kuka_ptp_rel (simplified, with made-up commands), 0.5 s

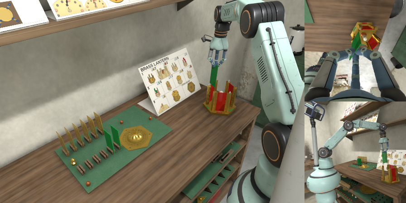R joints 41 40 62 5 74 75, 473 -404 1097, 2 2 -100, -46 -89 -2, 0, tips 0 -8 146, 6 5 145, -5 4 146. Torso joints 312. Base. Camera -53 526 1587, 61 -55 -57, -69 -72 -5

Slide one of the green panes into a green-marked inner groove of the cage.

PTP_REL {A1 0.34, A2 0.87, A3 0.80, A4 0.09, A5 -1.63, A6 -0.49}
GRIP(18.3)
